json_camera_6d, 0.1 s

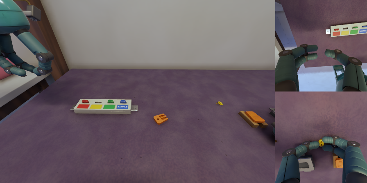R 368 123 247, -1 81 59, -100 -6 7, 6, tips 0 -13 128, 12 11 130, -12 10 130. L -239 -39 244, 0 81 58, 98 10 -15, 16, tips 0 17 130, 12 -16 130, -12 -16 130. Base. Head 0 36. Camera 243, 0 -81 -59
{"right": {"position": [0.368, 0.123, 0.247], "rotation": [-0.095, 0.585, -0.805, -0.996, -0.060, 0.073], "gripper": 0.006, "thumb": [0.000, -0.013, 0.128], "index": [0.012, 0.011, 0.130], "middle": [-0.012, 0.010, 0.130]}, "left": {"position": [-0.239, -0.039, 0.244], "rotation": [0.176, -0.571, 0.802, 0.984, 0.100, -0.145], "gripper": 0.016, "thumb": [0.000, 0.017, 0.130], "index": [0.012, -0.016, 0.130], "middle": [-0.012, -0.016, 0.130]}, "base": [0.000, 0.000, 0.000], "head": [0.001, 0.629]}

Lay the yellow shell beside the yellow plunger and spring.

{"right": {"position": [0.368, 0.123, 0.247], "rotation": [-0.095, 0.585, -0.805, -0.995, -0.060, 0.074], "gripper": 0.000, "thumb": [0.000, -0.011, 0.127], "index": [0.012, 0.009, 0.129], "middle": [-0.012, 0.008, 0.129]}, "left": {"position": [-0.239, -0.039, 0.244], "rotation": [0.176, -0.572, 0.801, 0.984, 0.100, -0.145], "gripper": 0.016, "thumb": [0.000, 0.017, 0.130], "index": [0.012, -0.016, 0.130], "middle": [-0.012, -0.015, 0.130]}, "base": [0.000, 0.000, 0.000], "head": [0.000, 0.626]}
